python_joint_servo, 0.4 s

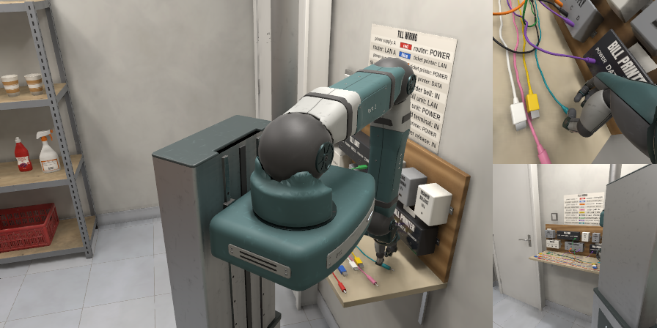R joints -84 77 105 -40 -1, 99 486 901, 2 3 -100, 9 100 3, 9, tips 18 30 106, 18 65 108, 6 43 74. Torso joints 936. Base. Camera 341 -522 1664, -53 74 -41, 82 57 -3
arm.servo_j([-1.461, 1.340, 1.825, -0.701, -0.020])
arm.gripper.move(0.009)
arm.move_thumb(0.018, 0.030, 0.106)
arm.move_index(0.018, 0.065, 0.108)
arm.move_middle(0.006, 0.043, 0.074)
torso.move(0.936)
base.move(0.000, 0.000, 0.000)

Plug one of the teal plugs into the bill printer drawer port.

arm.servo_j([-1.447, 1.394, 1.778, -0.686, 0.116])
arm.move_index(0.017, 0.064, 0.107)
